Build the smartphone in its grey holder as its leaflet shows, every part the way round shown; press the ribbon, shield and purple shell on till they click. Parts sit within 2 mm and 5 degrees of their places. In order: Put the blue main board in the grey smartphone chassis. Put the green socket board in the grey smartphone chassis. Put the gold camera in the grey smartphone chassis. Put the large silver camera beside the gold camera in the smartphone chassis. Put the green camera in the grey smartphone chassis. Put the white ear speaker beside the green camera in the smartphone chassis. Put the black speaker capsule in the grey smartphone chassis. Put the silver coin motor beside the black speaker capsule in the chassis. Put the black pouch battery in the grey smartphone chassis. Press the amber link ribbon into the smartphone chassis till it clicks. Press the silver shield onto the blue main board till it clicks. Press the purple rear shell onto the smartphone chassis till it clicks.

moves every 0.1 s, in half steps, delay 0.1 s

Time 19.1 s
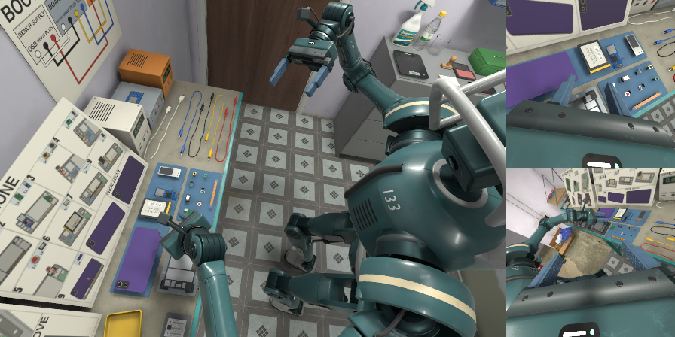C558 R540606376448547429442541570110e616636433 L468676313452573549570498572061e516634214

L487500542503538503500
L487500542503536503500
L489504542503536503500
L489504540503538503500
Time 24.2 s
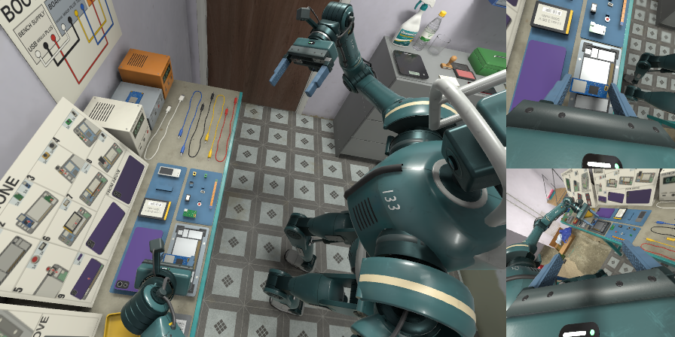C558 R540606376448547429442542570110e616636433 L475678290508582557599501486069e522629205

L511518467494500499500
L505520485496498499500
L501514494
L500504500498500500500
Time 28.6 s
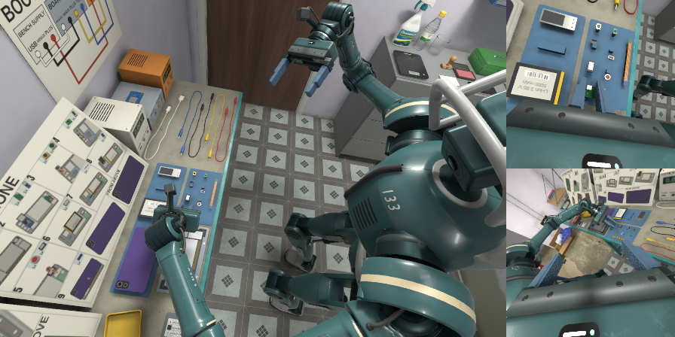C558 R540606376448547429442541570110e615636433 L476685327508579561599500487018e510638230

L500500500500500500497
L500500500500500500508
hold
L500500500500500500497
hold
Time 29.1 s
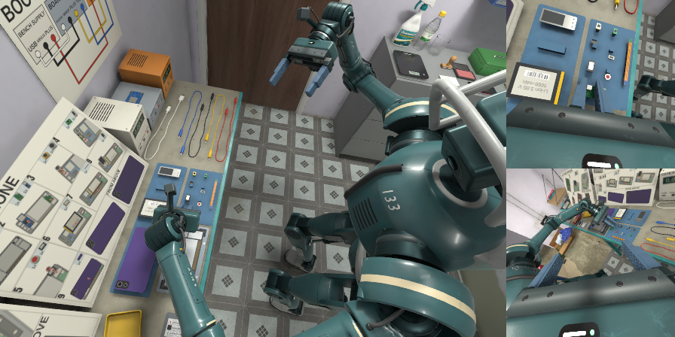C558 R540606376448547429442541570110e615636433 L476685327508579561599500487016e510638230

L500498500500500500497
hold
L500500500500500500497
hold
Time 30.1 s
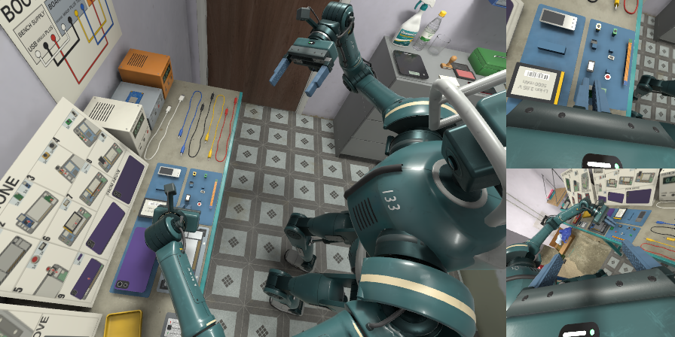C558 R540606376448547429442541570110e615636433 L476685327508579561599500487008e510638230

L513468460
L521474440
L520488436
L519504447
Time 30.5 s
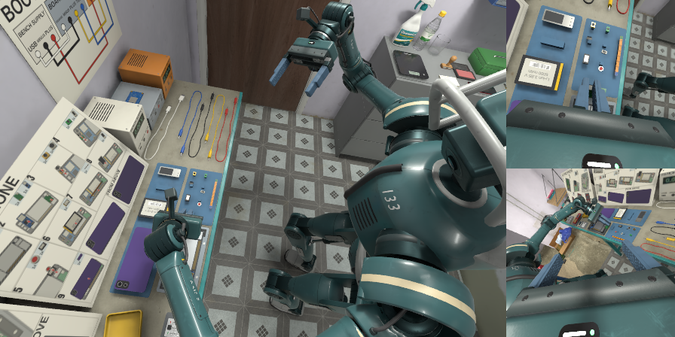C558 R540606376448547429442541570110e615636433 L478679319508579561599500487008e512634222

L513516466
L505520485
L501514496
hold
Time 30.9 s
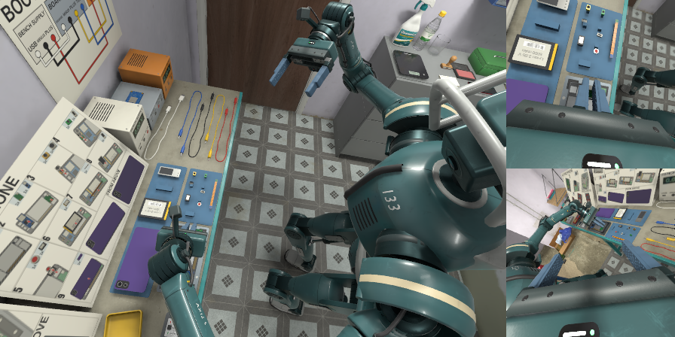C558 R540606376448547429442541570110e615636433 L481681311508579561599500487008e516634214

hold
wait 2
L500504500
L500508500
L500510500
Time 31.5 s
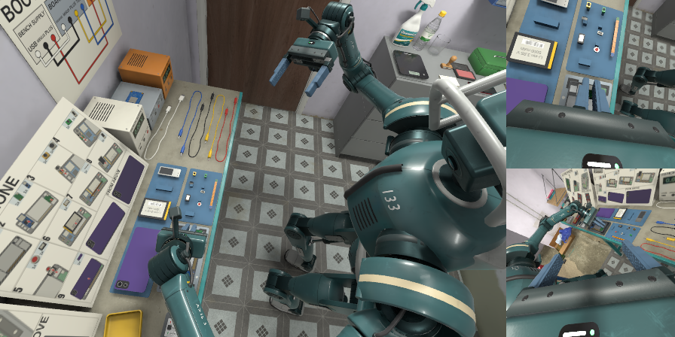C558 R540606376448547429442541570110e615636433 L481682311508579561599500487008e516634214

L500510500
hold
L500504500
hold
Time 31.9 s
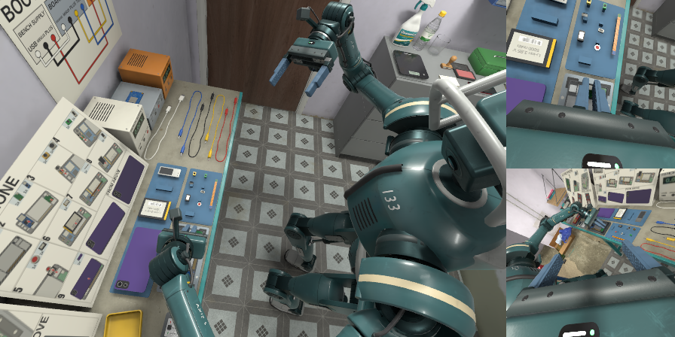C558 R540606376448547429442541570110e615636433 L481684311508579561599500487008e516635215

L500500500500500500510
hold
L500500500
Le500492498
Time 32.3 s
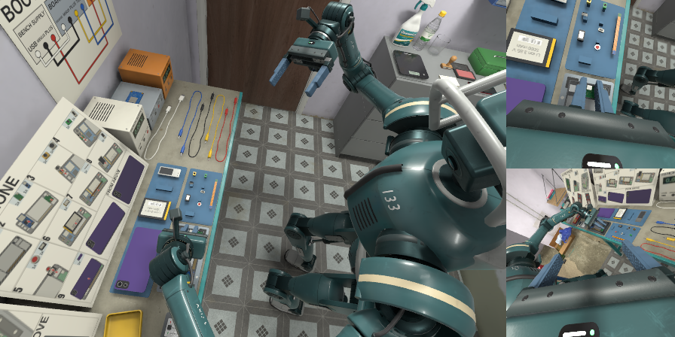C558 R540606376448547429442541570110e615636433 L481684311508579561599500487016e516635215

hold
hold
hold
L499484506
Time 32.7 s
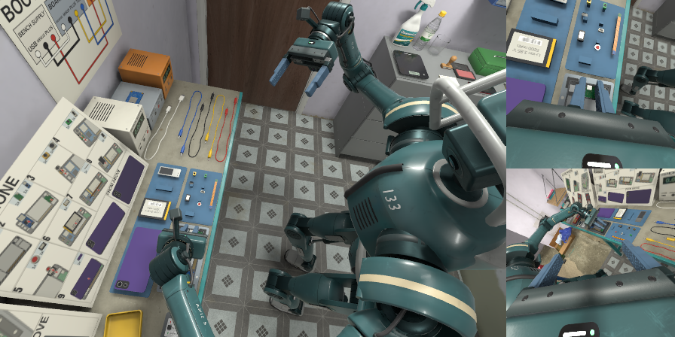C558 R540606376448547429442541570110e616636433 L481684311508579561599500487018e516634215

L500468516
L498466546502500500500
L498472572
L496482589
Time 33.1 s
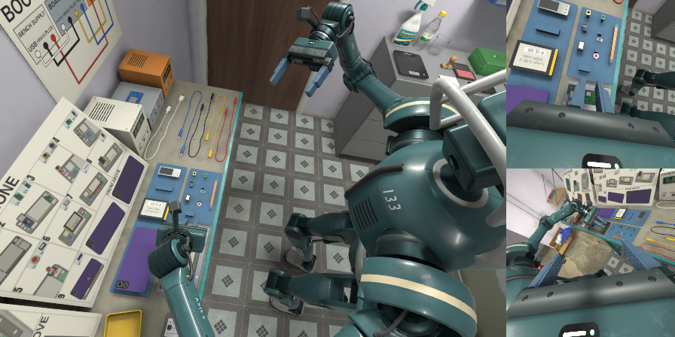C558 R540606376448547429442541570110e616636433 L481679316509579561599500487018e514633218

L496490597502500500500
L496496599
L496500597
L496502589
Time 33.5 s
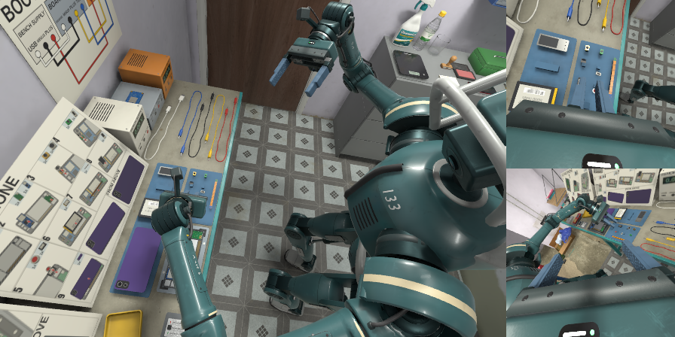C558 R540606376448547429442541570110e616636433 L480676337509578562599499487018e507635235

L497508579502498502500
L498510564
L497514552
L497516533
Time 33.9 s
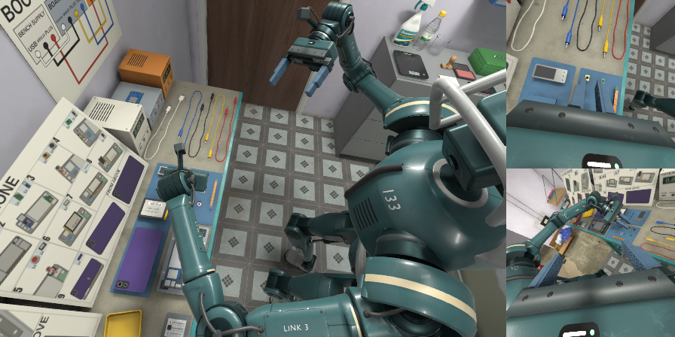C558 R540606376448547429442541570110e616636433 L479678355509577563599499487018e505637252

L500518516
L499512506
hold
hold
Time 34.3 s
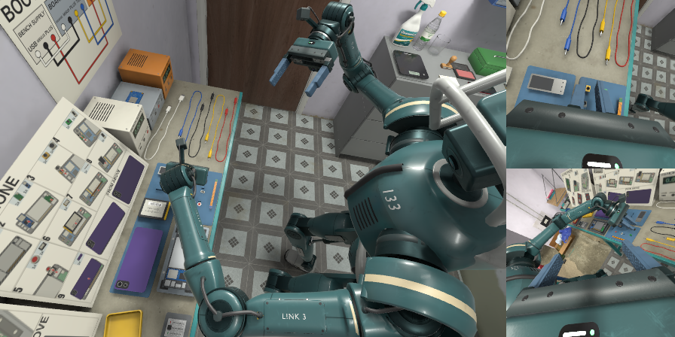C558 R540606376448547429442541570110e616636433 L479681360508578563599500487018e505638257

hold
hold
L500510500
L500520500502502500500
L500522500
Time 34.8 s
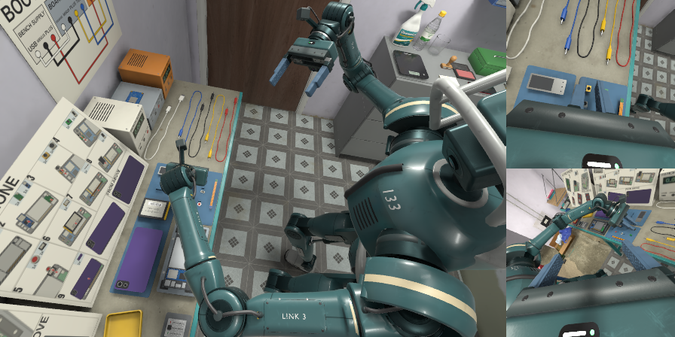C558 R540606376448547429442541570110e616636433 L479683360508577563599500487018e506638257

L502516500500500500500
L502508500
L500502500
hold
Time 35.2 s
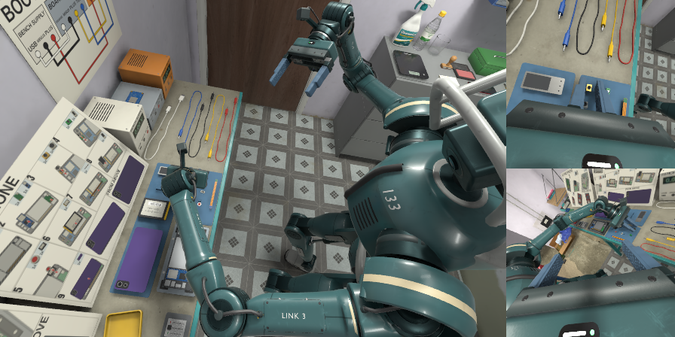C558 R540606376448547429442541570110e616636433 L479685360509577563599500487018e506640257

L500500500500500500497
L500500500500500500496
hold
L500500500500500500497
hold
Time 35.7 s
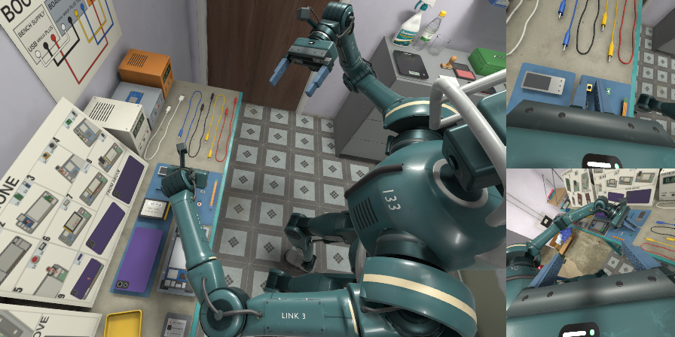C558 R540606376448547429442541570110e616636433 L479685360509577563599500487014e506640257

L500500500500500500497
hold
hold
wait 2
L499492496
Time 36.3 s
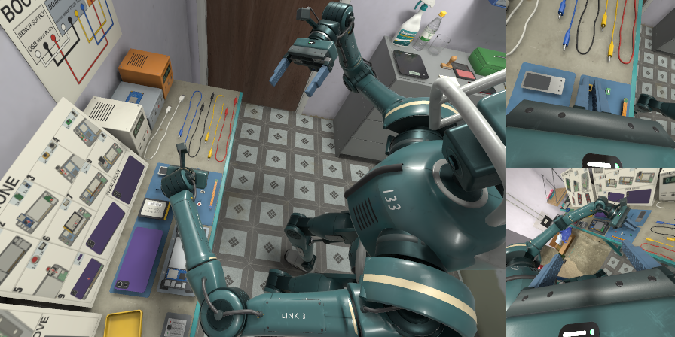C558 R540606376448547429442541570110e616636433 L479685360509577563599500487008e506640257

L500478490
L497470470
L494474440
L493480417
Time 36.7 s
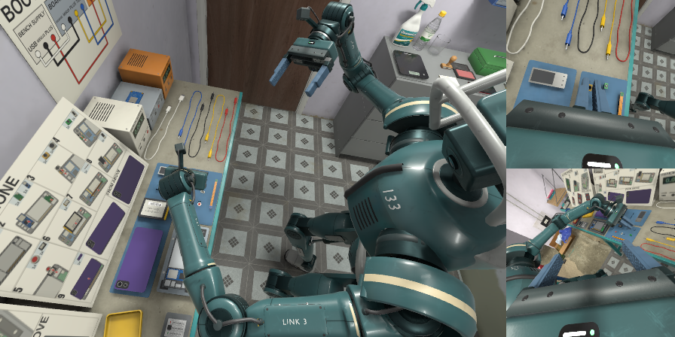C558 R540606376448547429442541570110e616636433 L479681355508577563599500487008e506639254

L493486405
L494488401
L493492399
L493496399e524486419
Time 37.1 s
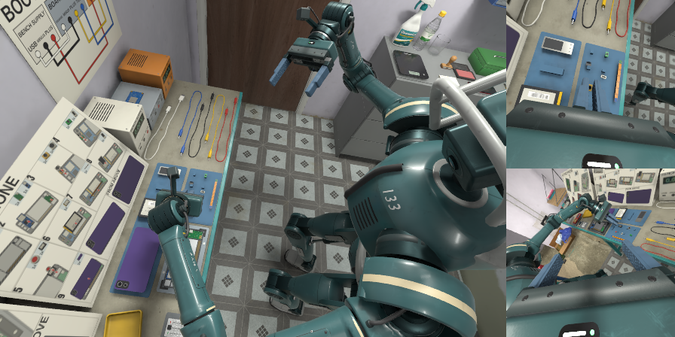C558 R540606376448547429442541570110e616636433 L477677333508577563599500487008e508637235

L491496399e527480422
L491498399
L493500399
L493502399
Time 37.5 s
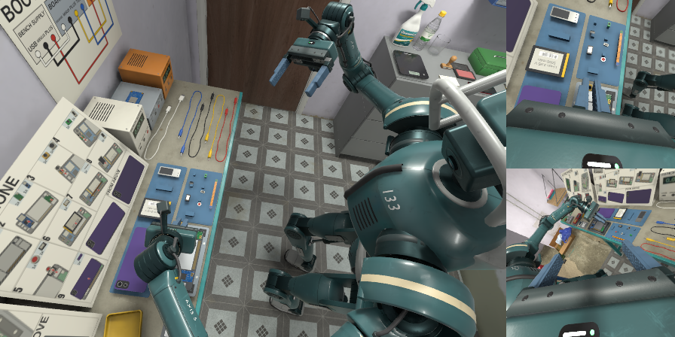C558 R540606376448547429442541570110e616636433 L476677311508577563599500487008e514633217

L491504399
L493506405
L493508415
L494510428
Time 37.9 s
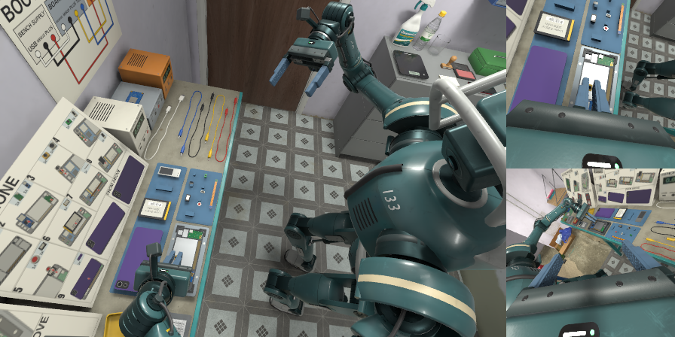C558 R540606376448547429442541570110e616636433 L474677289508577563599500487008e523630204

L495510442
L496514458
L499518476
L500516490
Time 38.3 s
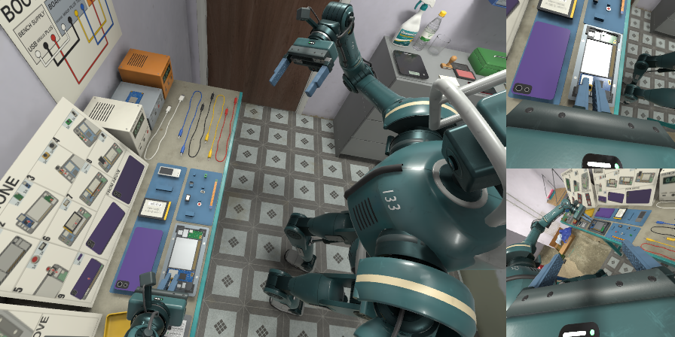C558 R540606376448547429442541570110e616636433 L473680278509577563599500486008e528628199

L500508498
hold
hold
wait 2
L500504500
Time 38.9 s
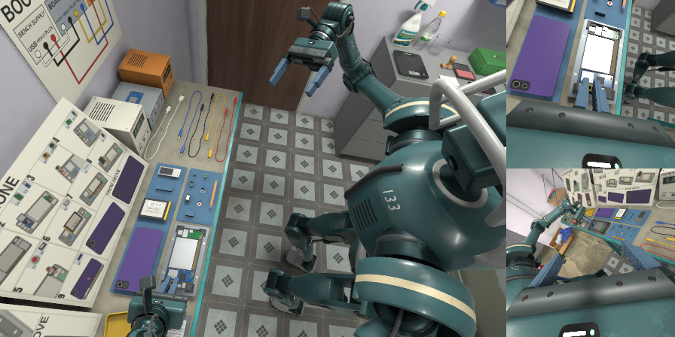C558 R540606376448547429442541570110e616636433 L473682277509577563599500487008e528628198

L500508500498500500500
L500508500
L500506500
L500506500
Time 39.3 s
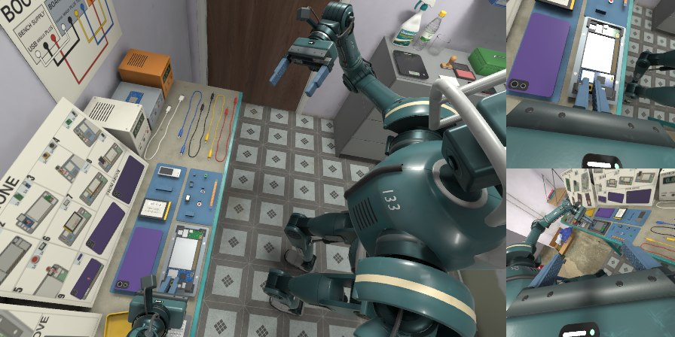C558 R540606376448547429442541570110e616636433 L473683277508578562599500487008e528628199

L500504500
hold
L500502500500500500510
hold
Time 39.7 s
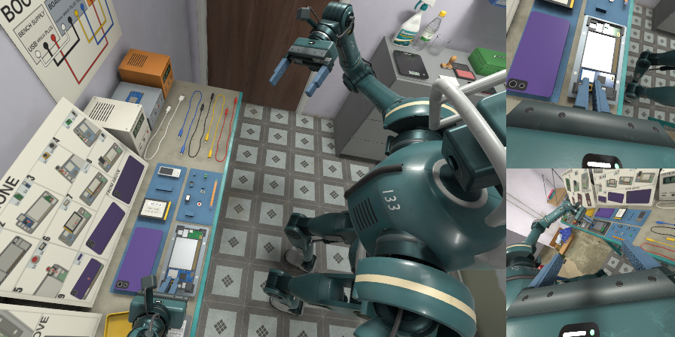C558 R540606376448547429442541570110e616636433 L473684277509578562599500486009e528629199

L500500500
hold
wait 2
L500484508498498500500
L501470522494498501504
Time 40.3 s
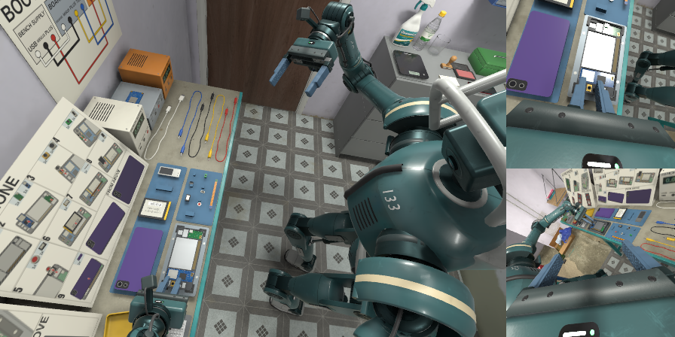C558 R540606376448547429442541570110e616636433 L473684277508578562599500487018e528629199

L504470552490500500500
L506478579486500501500
L505486595486500503500
L505490601486500503500e450508567
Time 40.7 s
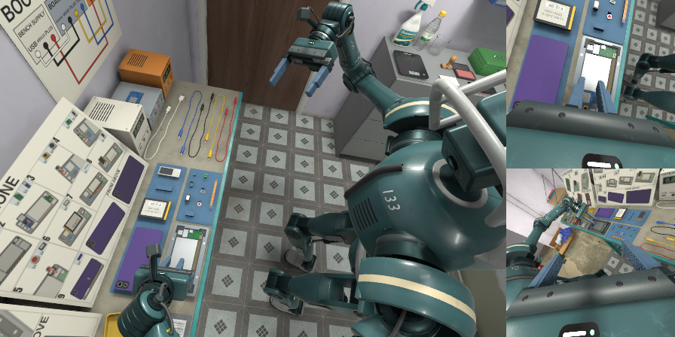C558 R540606376448547429442541570110e616636433 L474678290507583556599500487022e523629204

L507494603486500501500e448504578
L507496603488498503500e451502583
L507500603488498503500e457506590
L505500603486500503500e461504599
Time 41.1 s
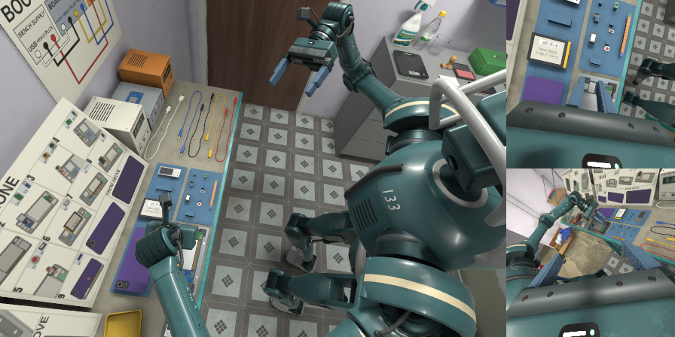C558 R540606376448547429442541570110e616636433 L475677313506588547599500488022e512631221

L505502603486500503500e466496604
L507504603488498503500
L507508595488498503500
L505510585488500503500
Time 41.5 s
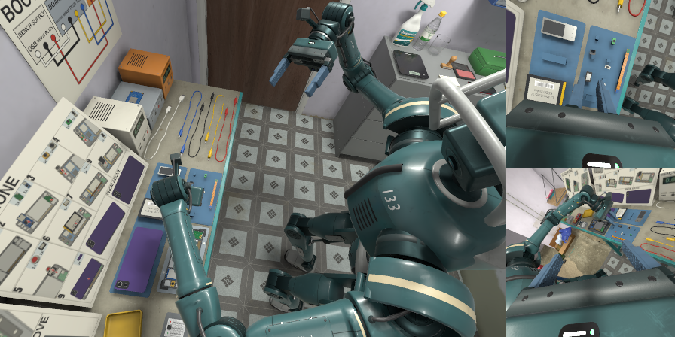C558 R540606376448547429442541570110e616636433 L477678336504592538599500489022e504630244

L504510571490500502500
L503512557490500502500
L502516536492498502500
L503518520494498501500
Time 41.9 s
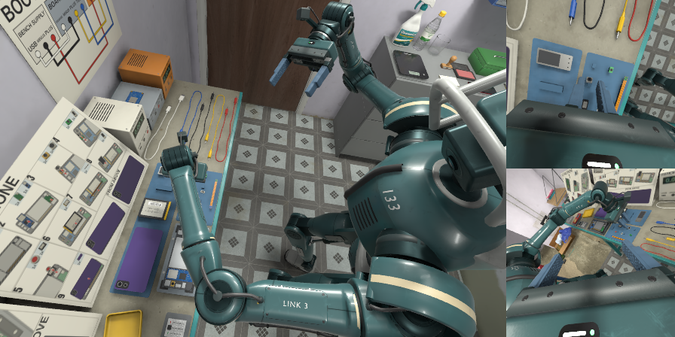C558 R540606376448547429442541570110e616636433 L477680351503595530599500489022e504629264

hold
hold
L500500500
hold
hold
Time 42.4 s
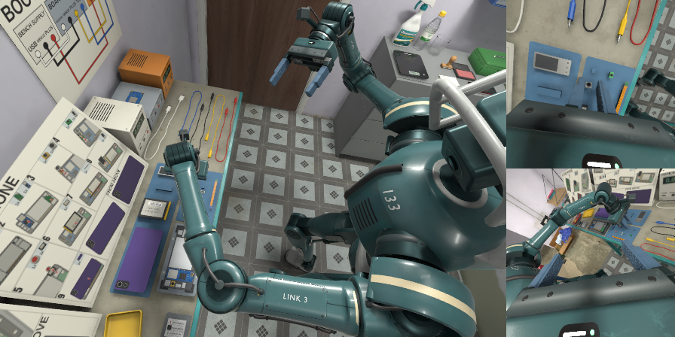C558 R540606376448547429442541570110e616636433 L477682352502596528599501489022e504630268

hold
L500512500502502500500
L498524500504502499500
L498526500
L498520500
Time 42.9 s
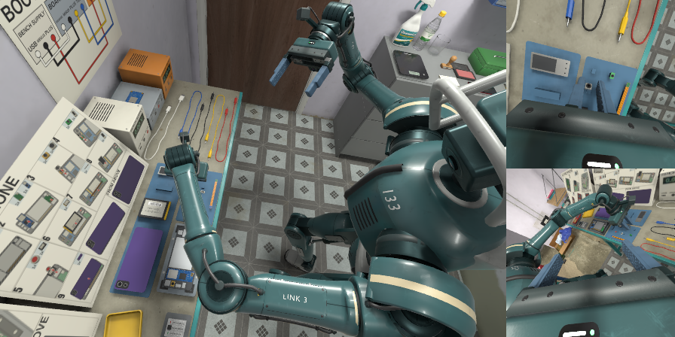C558 R540606376448547429442541570110e616636433 L477684352503596529599500489022e504631267

L500512500
hold
hold
L500500500500498500497
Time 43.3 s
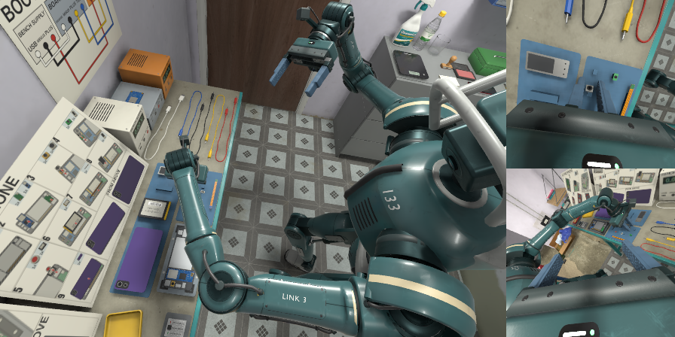C558 R540606376448547429442541570110e616636433 L477688353503595530599500489022e505633267

L500500500500500500496
hold
L500500500500500500497
hold
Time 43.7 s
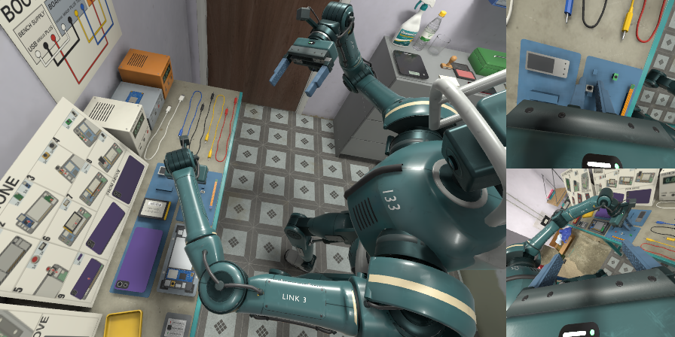C558 R540606376448547429442541570110e616636433 L477688353503595530599500489016e505633267

L500500500500500500497
hold
L500500500500500500497
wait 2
L500500500500500500496
L500500500500500500508
L500498500
L500484498504500499500
